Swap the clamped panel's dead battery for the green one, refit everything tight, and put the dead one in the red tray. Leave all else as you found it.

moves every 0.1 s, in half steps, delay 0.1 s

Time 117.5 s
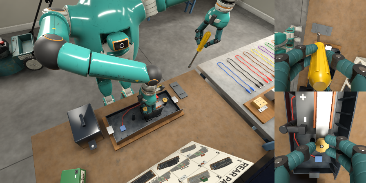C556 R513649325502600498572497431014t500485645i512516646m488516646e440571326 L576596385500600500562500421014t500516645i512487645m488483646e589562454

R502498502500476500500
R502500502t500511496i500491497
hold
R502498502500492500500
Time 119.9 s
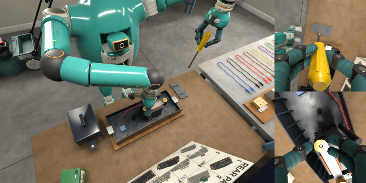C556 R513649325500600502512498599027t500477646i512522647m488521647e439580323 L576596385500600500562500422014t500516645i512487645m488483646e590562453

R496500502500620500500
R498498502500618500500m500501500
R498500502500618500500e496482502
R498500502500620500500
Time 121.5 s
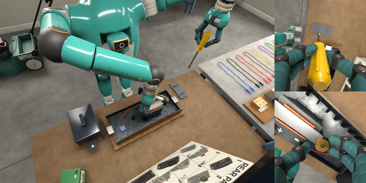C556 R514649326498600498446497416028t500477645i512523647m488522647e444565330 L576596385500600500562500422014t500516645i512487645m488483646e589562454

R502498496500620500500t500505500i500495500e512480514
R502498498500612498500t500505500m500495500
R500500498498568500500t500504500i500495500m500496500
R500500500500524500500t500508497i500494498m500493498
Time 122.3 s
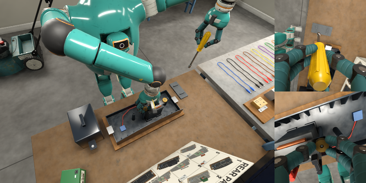C556 R514649325498600499403498474014t500484644i512516646m488516646e446562332 L576596385500600500562500421014t500516645i512487645m488483646e590562454

R500498504500406500500t500523488i500481492m500479491e492510492
R498498504500384500500t500524488
R498498504500382500500t500523489
R498498504500382500500i500482493m500480492e488514488
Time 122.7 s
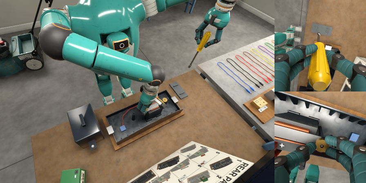C556 R514649326499600498450497413014t500485644i512516646m488516646e444566329 L576596385500600500562500422014t500516645i512487645m488483646e589562454

R498498502500380500500
R498498502500380500500t500521490
R498498502500382500500e486516490
R498498502502382500500t500519491i500484494m500481492
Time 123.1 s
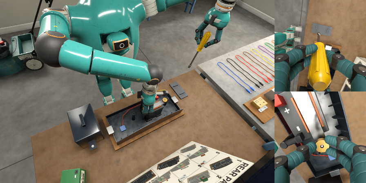C556 R513649326501600497537497407014t500485644i512516646m488517646e441569327 L576596385500600500562500422014t500516645i512487645m488483646e589562454

R498498500502382500500t500518491i500485494e490516490
R498500500500382500500t500518492m500482493
R498498500500380500500t500517492i500486495
R500498500500380502500e496516494
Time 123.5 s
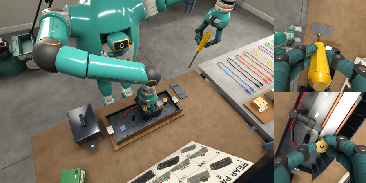C556 R513648325503600499596497471014t500485644i512515646m488517647e438574324 L576596385500600500562500422014t500516645i512487645m488483646e590562454

R500500500500380502500i500487495m500483493
R502498500500380500500
R502498500500380500500t500517493e502514498
R502498500500382502500
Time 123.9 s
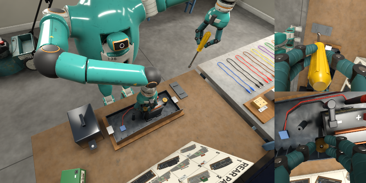C556 R513648325503600501582497557014t500484645i512515646m488516646e438577323 L576596385500600500562500422014t500516645i512487645m488483646e590562454

R502500500500382502500
R504500500500380500500t500517492i500489495m500485494e506512500
R504498500500380500500t500516493i500489496
R504498502500380500500i500490496m500486495
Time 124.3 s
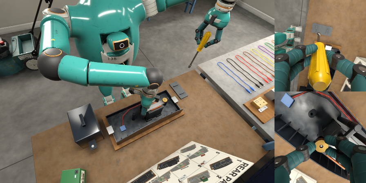C556 R513648324500600502507498600014t500484645i512515646m488516646e439580323 L576596385500600500562500422014t500516645i512487645m488483646e590562454

R504498502500380502500t500512495i500492497m500489496e510510502
R504498502500382502500t500504499i500497499m500496499
R504500504500398500500t500499500i500501500m500501500e506504504
R502500502500480500500t500498500i500502500m500502500
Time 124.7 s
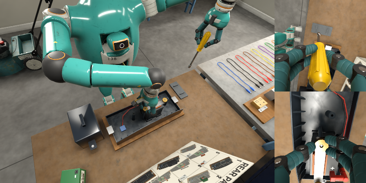C556 R514648325498600502429498571017t500483645i512517646m488517647e440583324 L576596385500600500562500422014t500516645i512487645m488483646e589562454

R500500500500570500500t500497500i500502500m500503500 Lt500483492i500511495
R496502498500612500500t500496500i500503500m500504500e492492496
R496500498500620500500
R496500500500618498500e492486498
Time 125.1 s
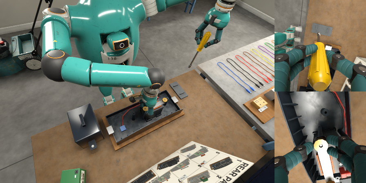C556 R514648325499600502490497599024t500479645i512520646m488521647e440581323 L576596385500600500562500422014t500516645i512488645m488484646e590562453

R496498502500618498500i500502500 Lt500481492i500512495m500519492
R496500502500620500500t500499500i500502500m500501500
R498502502500620500500t500499500e498484502
R498500502500620500500
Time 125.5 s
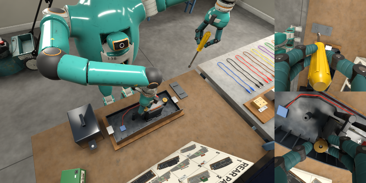C556 R513649325502600501571498570027t500477645i512522646m488522647e438578323 L576596385500600500562500422014t500516645i512488645m488484646e589562454

R498498502500618500500t500499500i500501500e498480504
R498500504500618500500
R500498504500620500500e504480506
R502500504500620498500
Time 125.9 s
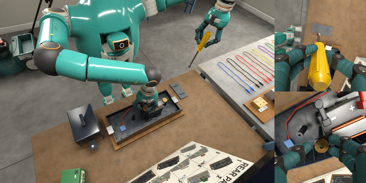C556 R513648326502600500599498488028t500476645i512522646m488522647e438574324 L576596385500600500562500422014t500516645i512488645m488484646e589562454

R502500502500620498500e508480508
R502500502500618500500
R502498502500618500500
R502500500500620500500e512482510
